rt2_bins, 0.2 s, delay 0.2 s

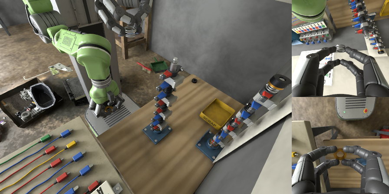R 356 -182 841, 1 0 -100, 1 100 0, 12, tips 19 -14 130, 18 14 130, -18 9 130, -18 -10 130. L 455 -137 1187, 64 -19 -74, 29 96 0, 19, tips 18 18 147, 18 -17 146, -18 -6 142, -18 6 143. Base. Camera 669 -304 1285, -46 48 -75, 68 74 5

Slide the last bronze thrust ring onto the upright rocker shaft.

0 128 129 128 128 128 128 255 128 128 128 128 128 128 128 128 128 128 128 128 128 129 128 128 128 128 246 128 128 128 128 128 128 128 128 128 128 128 128 118 114 128
